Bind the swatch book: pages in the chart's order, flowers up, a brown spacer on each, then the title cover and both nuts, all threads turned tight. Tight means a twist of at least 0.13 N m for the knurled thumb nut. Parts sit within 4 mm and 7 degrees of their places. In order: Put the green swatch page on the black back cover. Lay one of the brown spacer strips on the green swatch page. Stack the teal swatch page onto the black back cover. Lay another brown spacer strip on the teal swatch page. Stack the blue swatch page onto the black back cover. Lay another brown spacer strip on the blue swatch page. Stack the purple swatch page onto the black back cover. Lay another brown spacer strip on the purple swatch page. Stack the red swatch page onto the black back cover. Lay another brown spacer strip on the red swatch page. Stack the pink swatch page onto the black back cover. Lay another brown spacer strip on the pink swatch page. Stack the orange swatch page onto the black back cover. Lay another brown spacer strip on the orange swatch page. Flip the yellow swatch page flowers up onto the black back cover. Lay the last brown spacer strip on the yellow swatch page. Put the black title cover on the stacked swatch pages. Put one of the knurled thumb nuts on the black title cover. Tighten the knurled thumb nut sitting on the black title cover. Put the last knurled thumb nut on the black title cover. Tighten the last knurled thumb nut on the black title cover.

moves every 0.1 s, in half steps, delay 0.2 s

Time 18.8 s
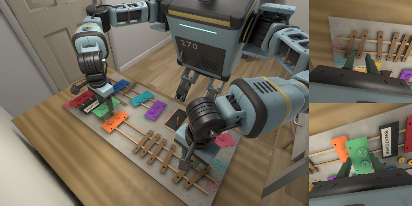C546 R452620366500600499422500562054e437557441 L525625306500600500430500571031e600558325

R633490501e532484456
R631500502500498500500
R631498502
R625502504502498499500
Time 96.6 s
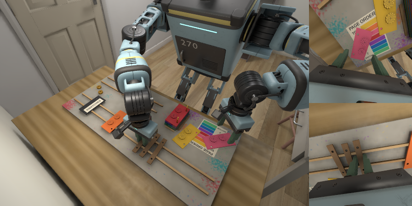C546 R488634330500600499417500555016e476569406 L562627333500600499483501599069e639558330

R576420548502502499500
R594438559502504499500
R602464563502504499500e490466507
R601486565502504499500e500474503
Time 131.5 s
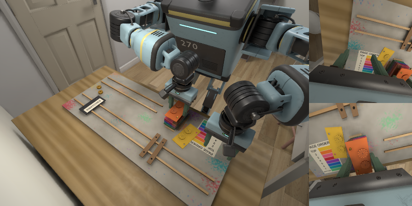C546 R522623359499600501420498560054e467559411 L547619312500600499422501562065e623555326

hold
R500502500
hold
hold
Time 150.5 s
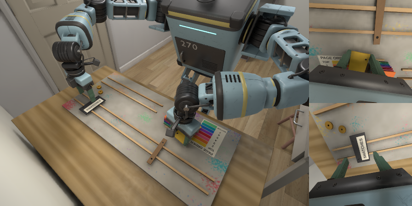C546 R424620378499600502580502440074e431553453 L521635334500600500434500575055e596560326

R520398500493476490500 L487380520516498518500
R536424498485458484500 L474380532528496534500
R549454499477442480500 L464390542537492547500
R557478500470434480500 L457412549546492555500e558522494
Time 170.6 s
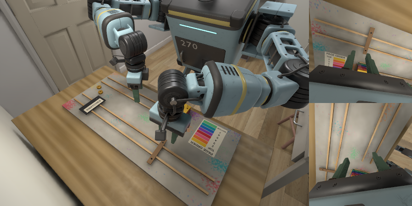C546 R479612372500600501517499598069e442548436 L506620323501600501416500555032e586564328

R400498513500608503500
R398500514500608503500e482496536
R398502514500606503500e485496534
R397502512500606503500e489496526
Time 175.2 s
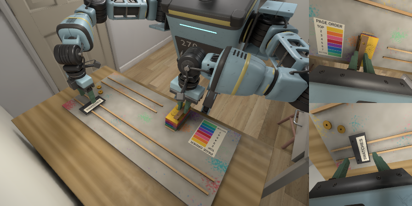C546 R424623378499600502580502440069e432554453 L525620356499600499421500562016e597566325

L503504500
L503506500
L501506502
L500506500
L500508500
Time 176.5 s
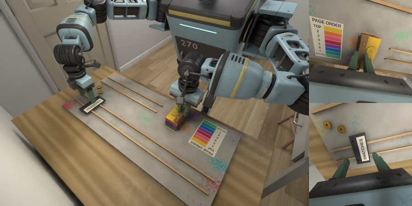C546 R424623378499600502580502440069e432554453 L526624356499600499422499562016e598568325

R505510504497500500500
R509524508496498498500
R506542508497498500500
R501550504
R501544502
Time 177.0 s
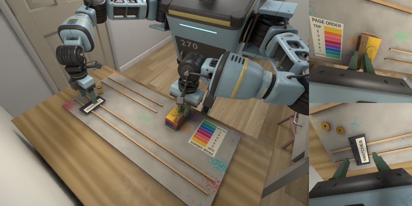C546 R425627379500600500580501440069e431556454 L526624356499600499422499562016e598568325

R500530500
R500518500
R498508501500500500480 L500500500502500499510
L500500500502500499508
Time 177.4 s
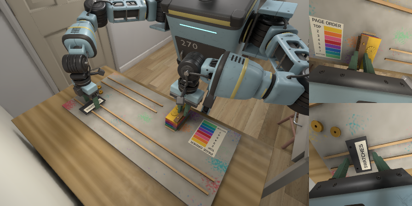C546 R425635379499600500580501440069e430559454 L526624356499600499422499562016e598568325

R500500500 L500500500500500500500
hold
hold
hold
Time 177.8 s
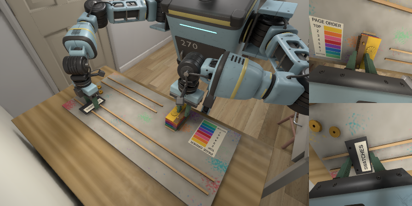C546 R425636379499600500580501440054e431559454 L526624356499600500422499562024e598568325

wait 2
R504484499500496500500 L504482499
R513464498500488500500 L509464496e509474498
R536432491500466500500e504460502 L527458480
R564414485502442499500 L553462461
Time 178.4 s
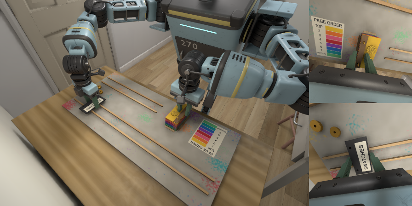C546 R426632379499600500583501444054e430558454 L527620356499600500422500562024e599566325

R593420478502418499500 L581476442
R611444475502402499500 L599492429
R617470473502394499500 L607500423
R620488473500390497500e524492452 L607502423e624498525
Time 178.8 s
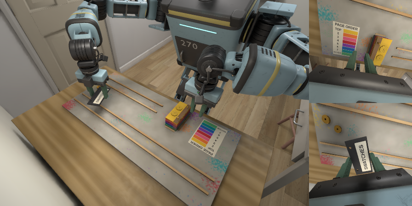C546 R444616375499600500600501498054e433550451 L542615344499600500421499562024e618564325

R620500473500390497500e529496446 L602502426
R620500473502390499500e534498442 L593502433
R620500473502390499500 L570514450
R620500473500390497500 L543524468
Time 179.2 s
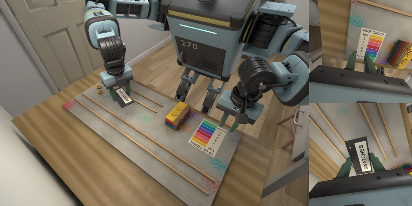C546 R470615370499600500569500573054e439548439 L564615328499600500422499562024e643564331

R618502474500392497500 L521518484
R618500474500392500500
R620500473500390500500e567506433
R618500474500392500500e571506437
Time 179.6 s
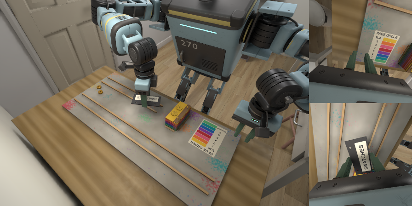C546 R496615364499600500493500600054e450551425 L570619323499600500422499562024e648565334

R605502477499404498500e565512447
R586508481499420498500e558514457
R556518488500446500500e541512472
R530524493500470500500
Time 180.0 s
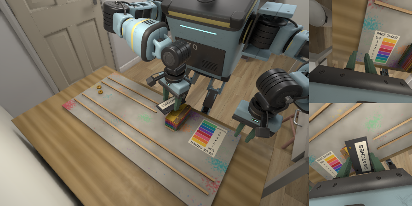C546 R519616360499600500429499570054e464553413 L571619324500600500422500562024e648566334

R512522499
hold
R500500500 L500500500
hold
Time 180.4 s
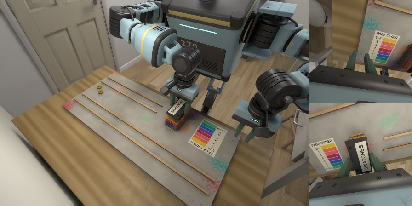C546 R523620359499600500420499560054e468555411 L570619324499600500422500562024e648565334

hold
R500504500
R500508500500500497500
R500510500
R500508500
R500508500
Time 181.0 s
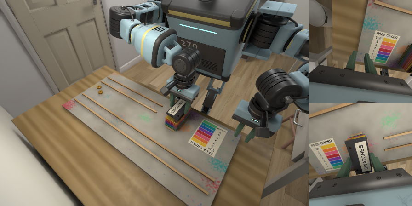C546 R523621359500600500420500560054e467556411 L570619323499600500422500562024e648565334

R500510500
R500510500
R500510500
hold
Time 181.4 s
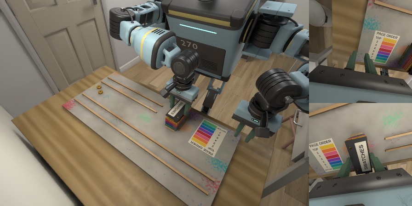C546 R523623359500600500420500560054e467557411 L570619323499600500422500562024e648565334

hold
hold
R498500501500500500511
hold
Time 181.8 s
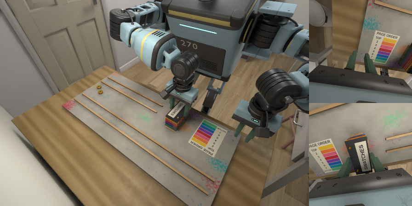C546 R523624359500600500420500560054e467557411 L570619323499600500422500562024e648565334

R500500500
hold
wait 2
R498484501
R495470504500500500471
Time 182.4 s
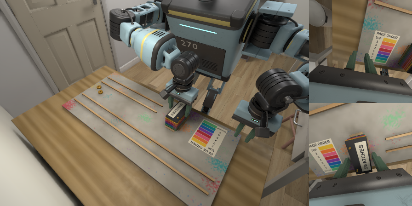C546 R523624359500600500420500560065e467557411 L570619323499600500422500562024e648565334

R477466512500502500500
R452470523500504500500
R422482536500506500500
R401494549501508502500
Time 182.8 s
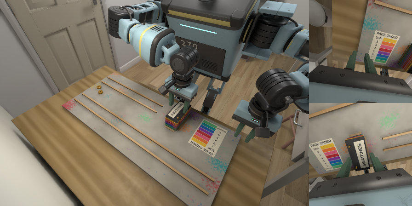C546 R521619360500600500421500561047e465555413 L571619323499600500422500562024e648565334

R389500555501508502500
R386500555500508500500e424492582
R386500555500508500500
R387500557501510502500
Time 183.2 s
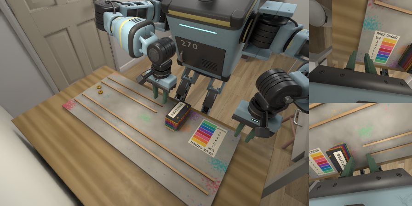C546 R501616370500600500424500565036e449553426 L570619323499600500422500562024e648565334

R387502557503510500500
R387500557502508499500
R387500557500508500500e461504594
R387500557501510502500e470500590
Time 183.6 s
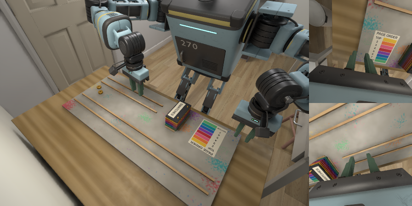C546 R474616383500600500429500570036e432554451 L570619323499600500422500562024e648565334

R389500555501510502500e476508588
R389504555501508502500e483510580
R394518552501508502500e488512571
R403530547500508500500
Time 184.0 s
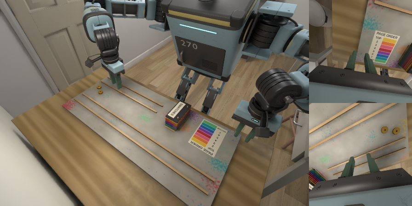C546 R452616393500600500433500575036e427555467 L570619323499600500422500562024e648565334

R430538537500506500500
R457534522501504502500
R482520509
hold
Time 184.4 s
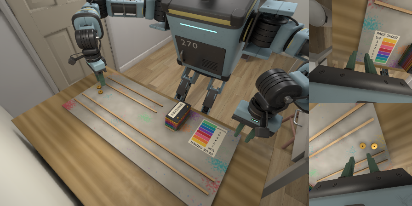C546 R431623404500600500438500578036e425559481 L570619324499600500422500562024e648565334

hold
R500500500
hold
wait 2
R495510494
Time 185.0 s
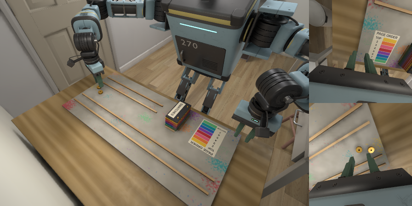C546 R429625404499600501438499579036e425559481 L570619323499600500422500562024e648565334

R489524488
R490542490
R494552495
R497544500
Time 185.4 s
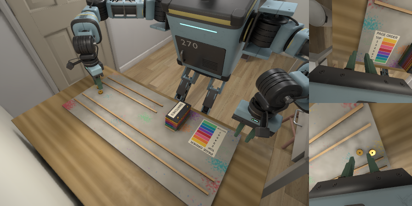C546 R428630403500600501438499579036e425561479 L570619323499600500422500562024e648565334

R500530500
R500516500
R500508500
hold
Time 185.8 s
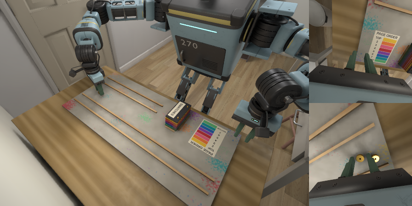C546 R428637403500600501438499579036e425564478 L570619324499600500422500562024e648565334

hold
R500500500500500500482
hold
hold
hold
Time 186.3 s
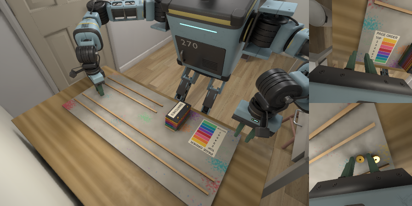C546 R428637403500600500438499579028e425565478 L570619323499600500422500562024e648565334

hold
hold
R505482496500498500500
R514460489499494498500
R540430473499484498500e502466483 L500500500
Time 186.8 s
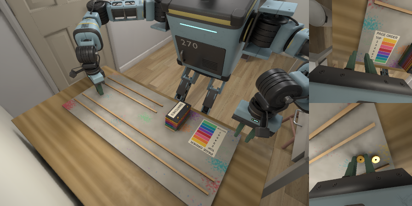C546 R428636402500600501438499578023e425564478 L570619323499600500422500562024e648565334

R566410458500474500500e506454461
R591414442501466502500e511460437
R608436434500460500500e517470422
R612462429500456500500e524476412
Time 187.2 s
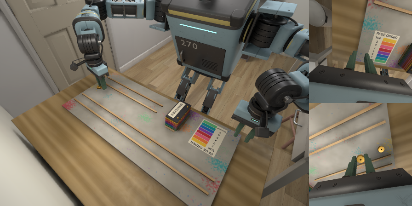C546 R441619394499600500425499566023e426557470 L570619324500600500422500562024e648566334

R612488429500456500500e533486400
R615502429502456499500e539496401
R615502429499456498500e545500404
R612500429499458498500e554502405
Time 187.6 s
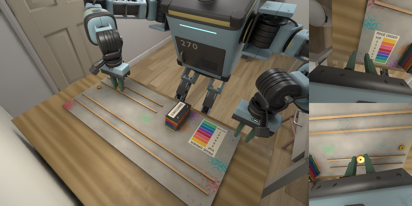C546 R463615381499600500409499542023e431553454 L570619324499600500422500562024e648565334

R612500429500458500500e564502405
R613500431500456500500e573500408
R613500431498456501500
R613498431498456501500
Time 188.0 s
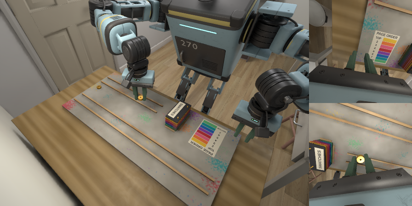C546 R491615364499600501400499506023e447553428 L570619323500600500422500562024e648565334

R611502432500458500500
R602504436499462498500
R587508445497466500500
R557518463498476501500
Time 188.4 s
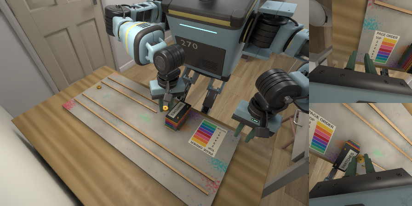C546 R512615351499600501403499478023e463555414 L570619323500600500422500562024e648565334

R530526480500488500500
R511520492
hold
hold
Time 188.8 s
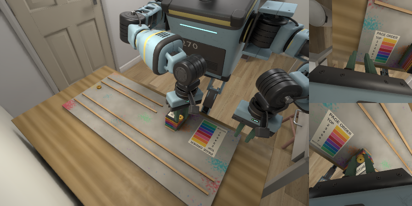C546 R524619344499600500407499463023e478559406 L570619323499600500422500562024e648565334

hold
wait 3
R498500504
R498500507
R494500509
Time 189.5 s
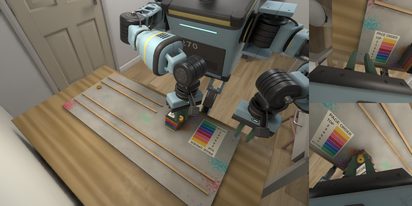C546 R523619345499600500407499463023e477559406 L570619323499600500422500562024e648565334

R496500511
R496500511
R496500511
R496500511
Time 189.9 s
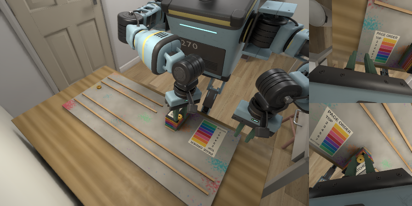C546 R522619347499600500407499463023e475559407 L570619323499600500422500562024e648565334

R498502507
hold
R500506500
R500508500
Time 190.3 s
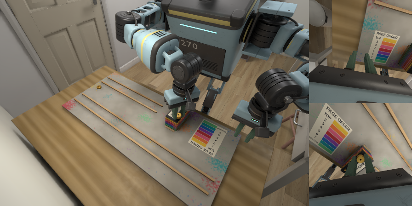C546 R522619348499600500407499463023e473558408 L570619324499600500422500562024e648565334

R500508500
R500508500
R500508500
R500508500
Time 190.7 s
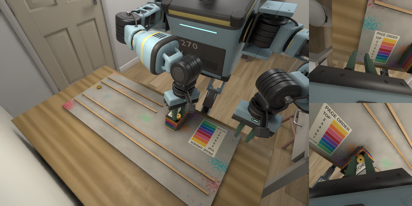C546 R522621348499600500407499463023e473559408 L570619323499600500421500562024e648565334

R498508501
hold
R500500500
hold
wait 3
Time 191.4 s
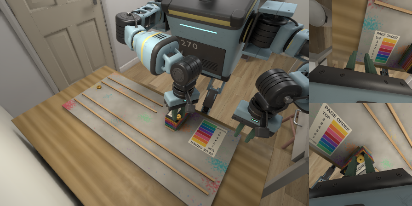C546 R522621348499600500407499463023e473559408 L570619324499600500422500562024e648565334

hold
R498502501500548500504
R498502501498596501500
R500502500498614501500
R500502500497616500500
R500502500497616500500
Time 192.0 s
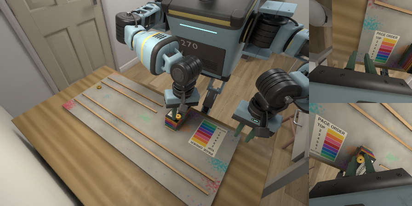C546 R522621348499600500400499498023e473559408 L570619323499600500422500562024e648565334

R501502502499616498500e503490498
R503502500499616498500
R503502500497616500500
R502502499497618500500
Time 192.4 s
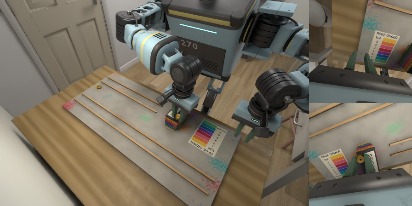C546 R521621348499600500442499582023e474557408 L570619323499600500422500562024e648565334

R502502499497618500500
R502502499497616500500
R502502499497616500500e501484502
R500502497497616500500
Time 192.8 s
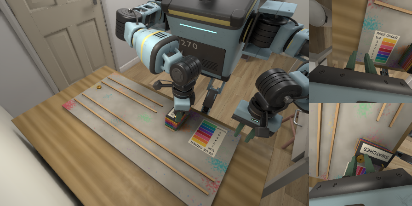C546 R521621348499600501515499599023e474556408 L570619324499600500422500562024e648565334

R500502497498616501500
R500502497497616502500
R500502497497616502500
R500502497497616500500
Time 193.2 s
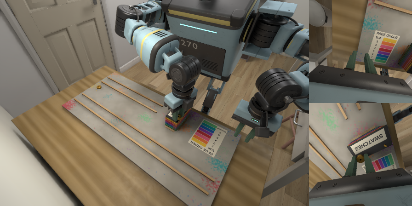C546 R522621349500600501591500542023e474553408 L570619324499600500422500562024e648565334

R499502496497618500500
R498502497498618501500e509478498
R498502497498616501500
R498502497498616501500
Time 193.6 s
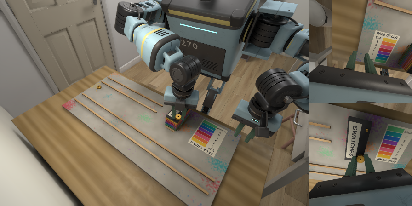C546 R522621349500600500591500458023e475550408 L570619324499600500422500562024e648565334

R498502497498616501500
R499502498498616501500
R499502498498618501500
R499502498498618501500
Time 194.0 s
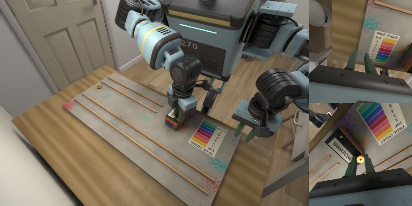C546 R522622348500600500526500403023e477546408 L570619324499600500422500562024e648565334

R497500500498608501500
R497500500498568501500
hold
R500500500498504501500
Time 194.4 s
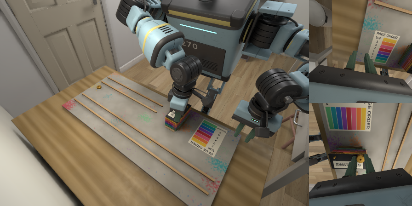C546 R522622348499600500448499415023e479543408 L570619323499600500422500562024e648565334

hold
hold
R500500500500450500516
R500500500500402500500
